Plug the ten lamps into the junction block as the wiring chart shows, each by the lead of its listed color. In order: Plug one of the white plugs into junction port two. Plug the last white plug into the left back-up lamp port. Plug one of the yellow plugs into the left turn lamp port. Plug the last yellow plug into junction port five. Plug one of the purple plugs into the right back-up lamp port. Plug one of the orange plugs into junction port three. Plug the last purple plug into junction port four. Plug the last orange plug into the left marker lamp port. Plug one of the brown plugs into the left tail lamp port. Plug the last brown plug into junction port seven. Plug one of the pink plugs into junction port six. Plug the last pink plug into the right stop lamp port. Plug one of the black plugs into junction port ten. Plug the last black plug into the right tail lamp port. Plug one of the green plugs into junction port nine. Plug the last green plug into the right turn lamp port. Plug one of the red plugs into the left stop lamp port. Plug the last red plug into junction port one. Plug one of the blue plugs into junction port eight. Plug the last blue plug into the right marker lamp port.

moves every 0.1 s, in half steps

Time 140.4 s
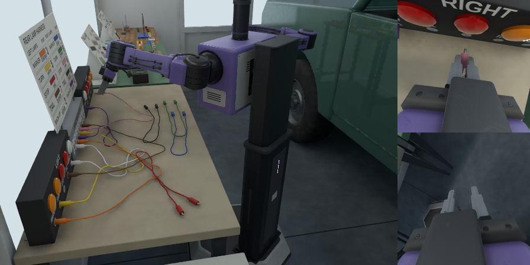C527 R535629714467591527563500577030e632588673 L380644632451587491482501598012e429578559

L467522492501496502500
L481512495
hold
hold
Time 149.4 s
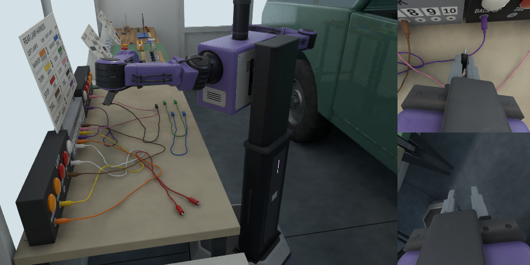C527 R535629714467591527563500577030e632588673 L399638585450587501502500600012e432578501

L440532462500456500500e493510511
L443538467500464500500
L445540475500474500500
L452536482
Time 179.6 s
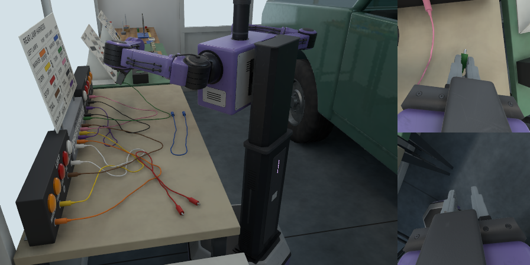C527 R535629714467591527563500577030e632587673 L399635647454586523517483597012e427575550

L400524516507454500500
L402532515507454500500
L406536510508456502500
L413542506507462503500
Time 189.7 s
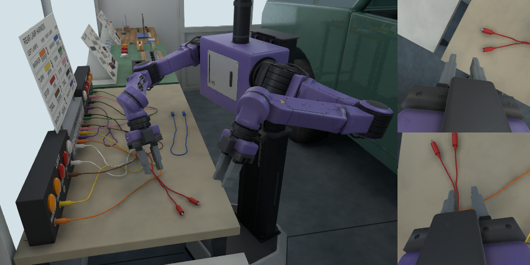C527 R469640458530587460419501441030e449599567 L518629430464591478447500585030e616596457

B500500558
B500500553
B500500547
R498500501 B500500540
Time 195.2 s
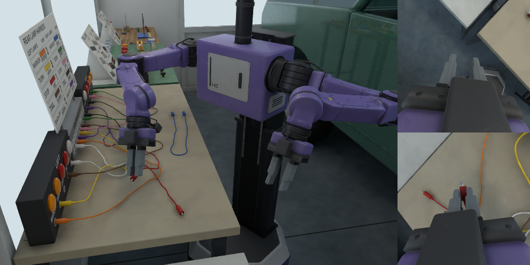C527 R454635447493586449407513534012e437588556 L549629427470591471429500571030e641595476

R437496508498548497500e494490506
R438500509498548497500
R438502509498548497500
R438504509498548497500
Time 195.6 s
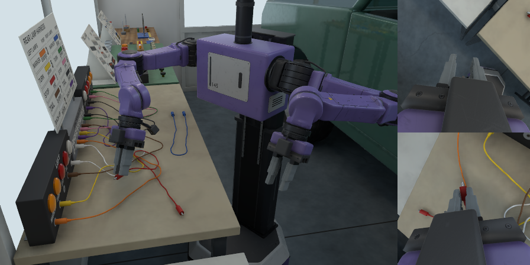C527 R443635448481585452420515559012e436586557 L549629427470591471429500571030e641595476

R437504508496546498500
R440508508496546498500e502500496
R440510508496546498500
R440514508496548498500
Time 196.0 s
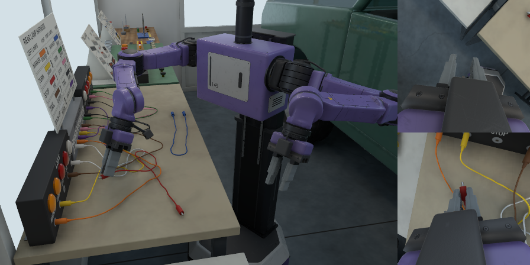C527 R433636450470585457439518577012e437585557 L549629427470591471429500571030e641595476

R440516508496548498500
R441518507496548498500
R443522506496548498500
R443524506495548499500e516514481
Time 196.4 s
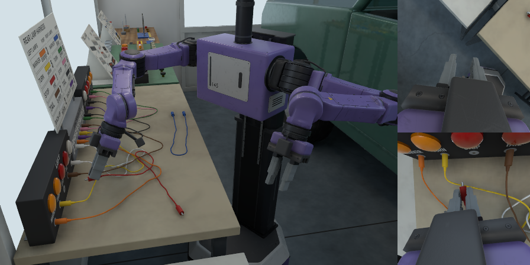C527 R423639451460585465464521591012e439585554 L550629427470591471429500571030e641595476

R445528505496542500500
R445534503497532499500
R450532498497522499500
R456530496
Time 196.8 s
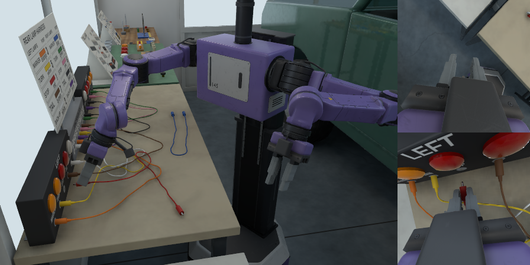C527 R414645451455584471481523596012e442588551 L549629427470591471429500571030e641595476

R469522495
hold
R493504500
hold
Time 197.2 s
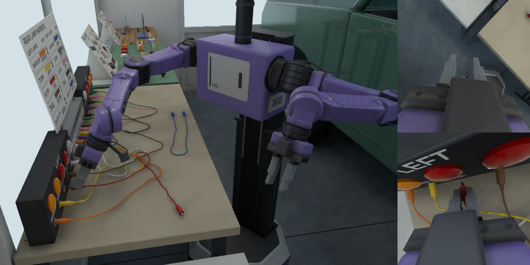C527 R411647450455584471482523596012e443590549 L549629427470591471429500571030e641595476

hold
hold
hold
hold
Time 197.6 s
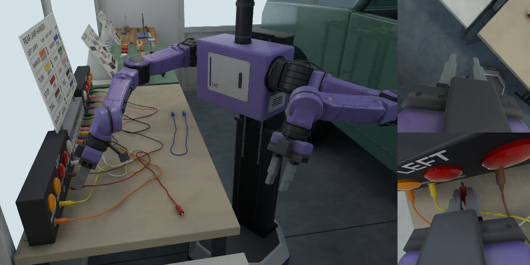C527 R411647451455584471482523596012e443590549 L549629427470591471429500571030e641595476

R493500497
R485500495
R478500495
R474500495
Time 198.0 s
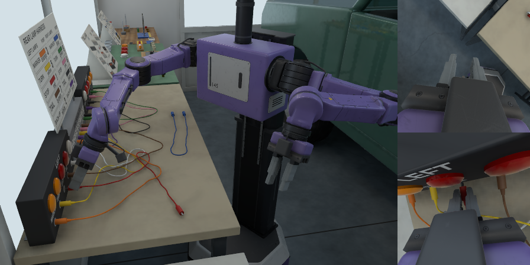C527 R408647450455584471482523596012e444590548 L549629427470591471429500571030e641595476

R471500494
R466500495
R468500494
hold
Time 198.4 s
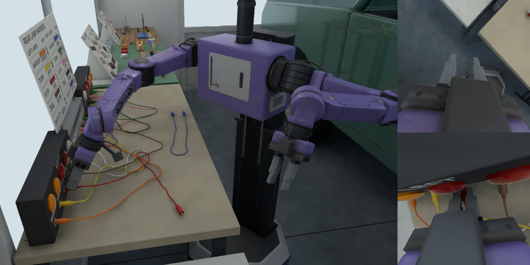C527 R407647449457586472482523596012e447591546 L550629427470591470429500571030e641595476

hold
hold
hold
hold
R493500500
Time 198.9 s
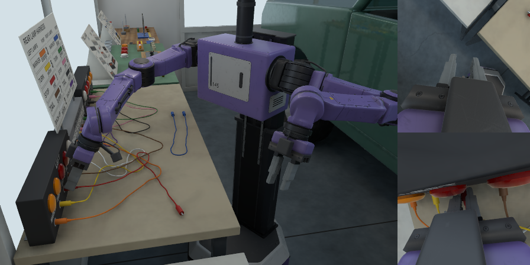C527 R406647449456585472482523596012e447591546 L550629427470591470429500571030e641595476

R501500502
R504500502
R504500502499500503511
hold
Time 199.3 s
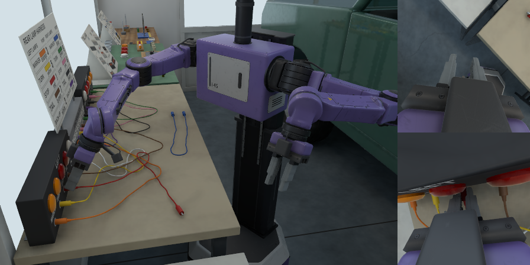C527 R406647449455584471482523596023e445590547 L549629427470591471429500571030e641595476

hold
hold
hold
hold
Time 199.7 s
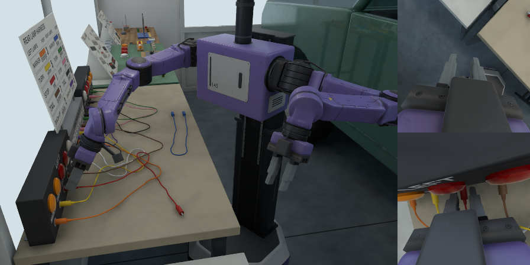C527 R406647449454584471482523596023e445590547 L549629427470591471429500571030e641595476

R510484508 L484502500502494499503
R520468518e472484526 L467504499504486495500
R530456542502496499500e445476552 L443508499508476493500
R531456570503492498500 L425510499511468491500
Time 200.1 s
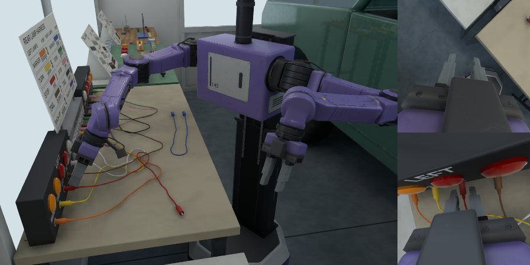C527 R409643452454584471481523596023e441588551 L545630426474592471425500566033e637592470

R527460598506488499500 L406512499511462491500
R517470618506484499506 L394512499511456491500
R509478630509482499500e431478626 L386514501510454494500
R502484634508480498500e441484631 L384514502507452496500
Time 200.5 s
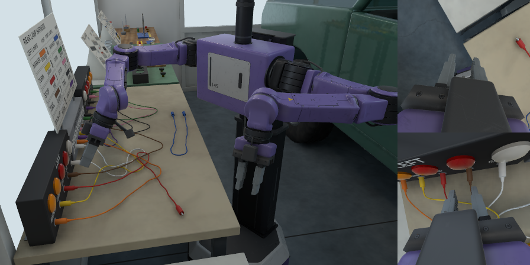C527 R413637470457585470473520594029e428582569 L529632426486595473411500546033e619583454

R496486636511480498500e453494631 L383516503502452499500
R493488635509482499500 L383516503497452502500
R493488635509482499500 L384518505490452503500
R491490636509482499500 L388520507486454504500
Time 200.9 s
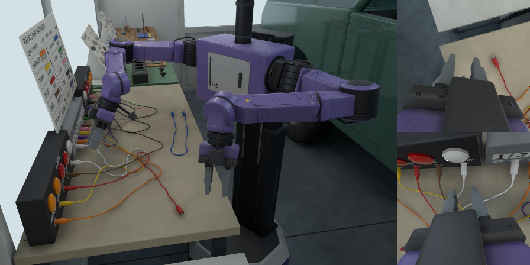C527 R412635492461586469463516591029e421581592 L509635426494595469402501520033e596576444

R491490636509480499500 L391522510481454504500e363484489
R491490636509482499500 L399524514479456503500
R490490634510482501500 L413526522478460502500
R488490636510482501500 L430528528479464501500
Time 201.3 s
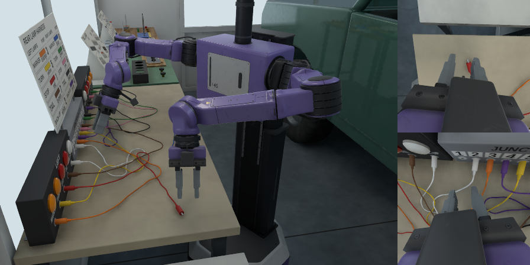C527 R410633514464588468453512588029e422581615 L492639429503591459400501494033e572573444

R488490636510480501500 L458526530481472500500
R488490636510480501500 L482522527486480499500
R490490634510482501500 L495514519
R490490634510482501500 L501506509496496500500
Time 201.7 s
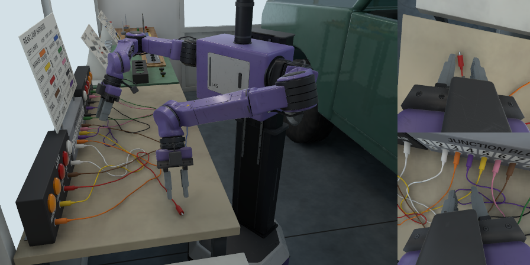C527 R408631537466589469443507582029e430584638 L486643433510587452402500480033e560572446

R488490636508482502500
R487492634508482502500
R488492627508482502500e595524595
R490492616508484502500e591518578
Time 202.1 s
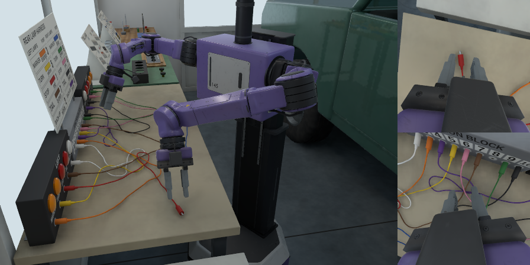C527 R406630559469590469435503576029e445589657 L486643434510587451402500480033e560572447

R490494592507486500500e574512556
R494494567505490501500e554514535
R496496540
R498500520
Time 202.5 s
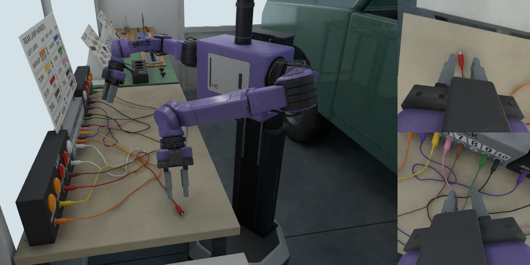C527 R405629572470590470430501572029e456591664 L486643434510587451402500480033e560572447

hold
hold
hold
L500506500500490500497
L501514502500480500500
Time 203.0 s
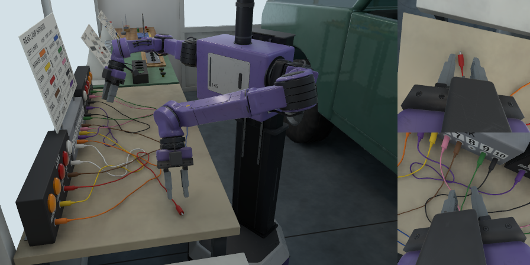C527 R405629573470591470430500571029e456591665 L486644433510587451402500479032e560572447

L501526502500468500500e467510508
L501532502500462500500
L501538502500466500500
L501538502500476500500
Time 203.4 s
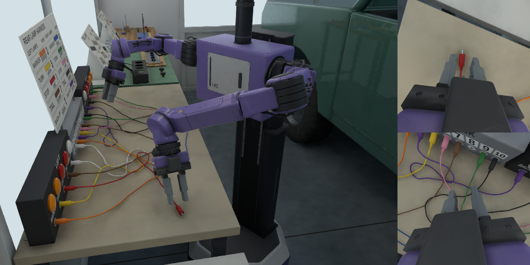C527 R405629573470591470430500571029e456591665 L486648434520587454408500460030e554573448

L501536502
L500528500501494502500
L500518500
hold
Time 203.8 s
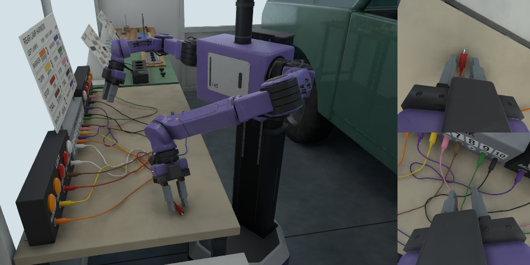C527 R405629573470591470430500571029e456591665 L486654434522587456411500455030e552575449

hold
hold
L502500499500500500470
hold
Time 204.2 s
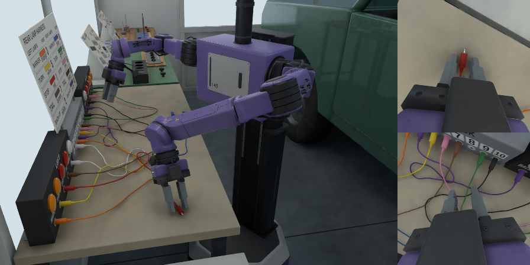C527 R405629573470591470430500571029e456591665 L486654434522587456411500455015e552575449

hold
hold
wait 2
L501494502
L501482502e506494499
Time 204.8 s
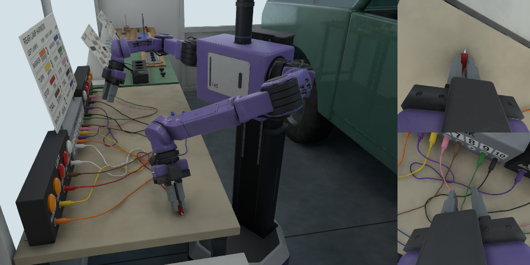C527 R405629573470591470430500571029e456591665 L487654434522587456411500455012e552575449

L499470503500506500500e506490499
L498460504500514500500e514488496
L495452508500522500500e523480495
L495444510500530500500e529478494
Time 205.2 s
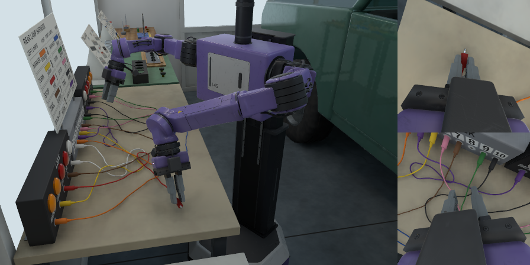C527 R405629573470591470430500571029e456591665 L486647435518587454407500463012e554573448

L493442516500536500500e529478494
L491442520499538498500e527480495
L489446525499538498500
R500500500 L490454527500534500500
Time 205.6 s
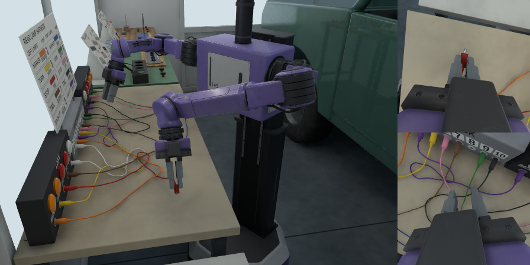C527 R405629573470591470430500571029e456591665 L484637438508587451401500484012e559570447

L490462527500530500500
L493474523500522500500
L494484518500516500500
hold
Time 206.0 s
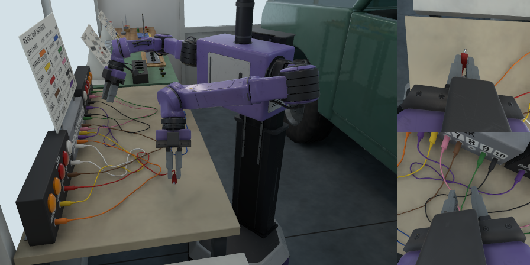C527 R405629573470591470430500571029e456591665 L483633442501587450400500497012e561568447

hold
hold
hold
B500500497
B500500488
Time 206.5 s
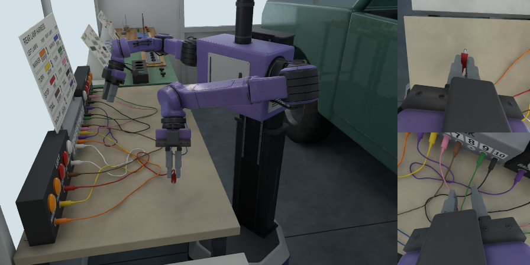C527 R405629573470591470430500572029e456591665 L483633442501587450400500498012e561567447

B500500473
R499500503 L498500504 B500500458
B500500446
R500500504 B500500437
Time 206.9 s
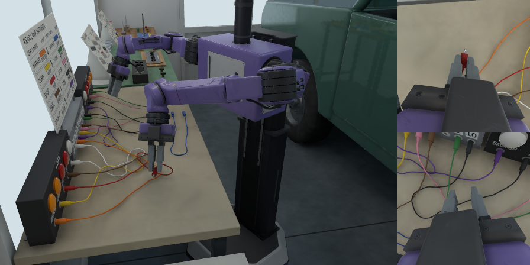C527 R407629592466591475440500580029e467591674 L466633452494587451401500511012e548567447

B500500430
R501500502 L500500500 B500500426
B500500424
R501500502 L498500501 B500500424
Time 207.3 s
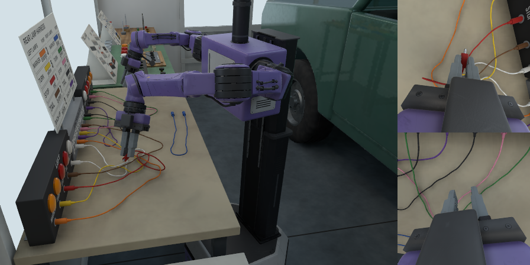C527 R415629623461591482459500591029e491591689 L442633473484587453405500532012e521567450

B500500427
B500500434
L502498499 B500500443
B500500454
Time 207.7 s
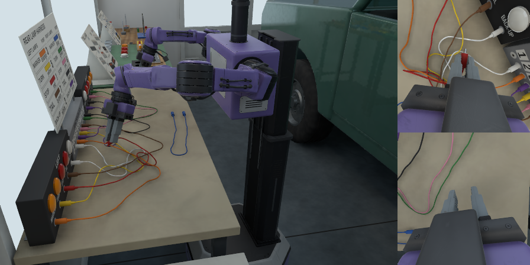C527 R427629647459591490477501597029e516591699 L426633495475587457413500549012e498567458

R499498498 L502500496 B500500467
R498500497 B500500481
hold
R498500497 L501500495
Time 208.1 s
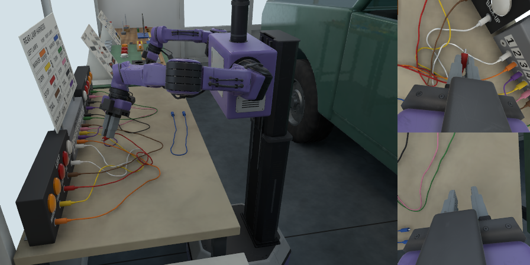C527 R431629653458591492482501598029e525591700 L423633501473587458416500554012e490567461

L501500497
hold
hold
L495502503500508500500
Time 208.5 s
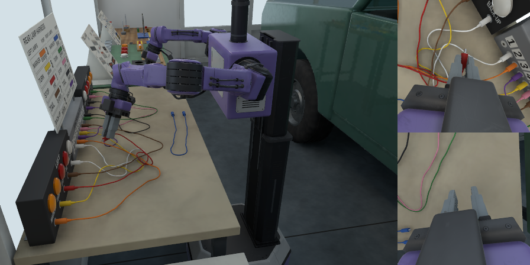C527 R430629653458591492482500598029e524591700 L423633501473587458416500554012e491567461

L488506503500516500500
L481510504500526500500
L475514506500534500500
L470516509500540500500e506532482
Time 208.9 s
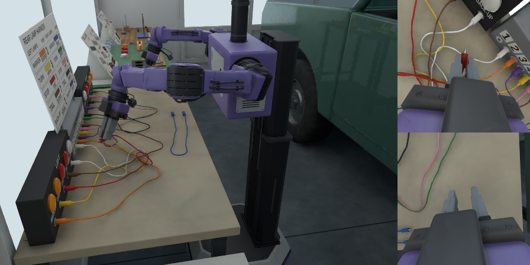C527 R430629652458591492482500598029e524591700 L419635501467587463425500566012e491569460

L466518509500546500500
L465520507501548502500
L465520507501548502500
L466520506501548502500
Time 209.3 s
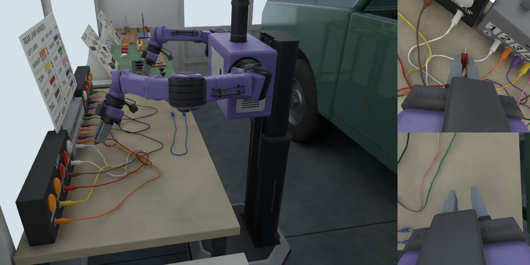C527 R430629652458591492482500598029e524591700 L414638503458587473445500584012e492575457

L467520508500548500500e508532486
L466520506500550500500e510534485
L466522506500548500500
L463526504501540502500
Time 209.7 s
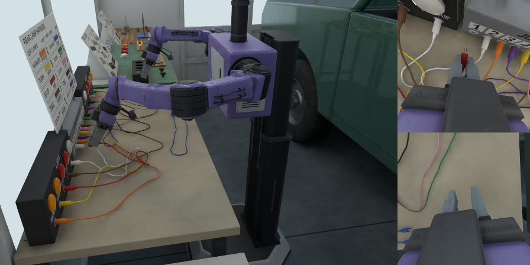C527 R430629652458591492482500598029e524591700 L408642504453587486471500596012e494580455

L461528500501530502500
L460528499
L463524497
L475516497
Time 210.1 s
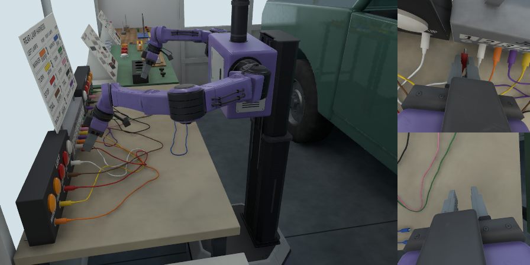C527 R430629652458591492482500598029e524591700 L401646504451587491481500598012e492583456

hold
hold
hold
L493500497
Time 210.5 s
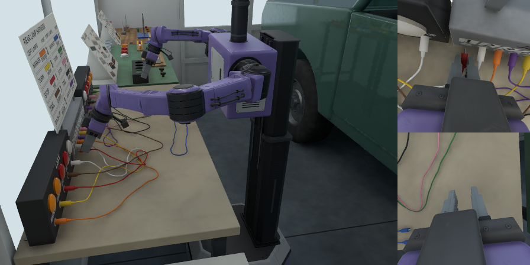C527 R430629652458591492482500598029e524591700 L400647503451587491480499598012e491584457

L486500497
L478500495
L474500495
L471500494e487512513
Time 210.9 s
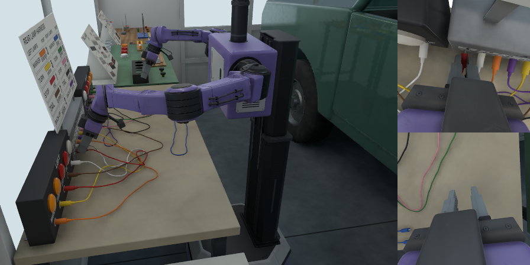C527 R430629652458591492482500598029e524591700 L397647503452587491480500598012e490584458

L468500494
L470500493
L475500494
L480500494499500505500
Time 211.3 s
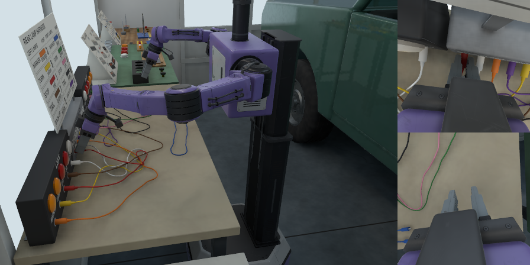C527 R431629652458590492481500598029e524590700 L396647502453588491481500598012e489585460

L479500496
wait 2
R494504501 L490500499
R494504501 L500500500
L503500501
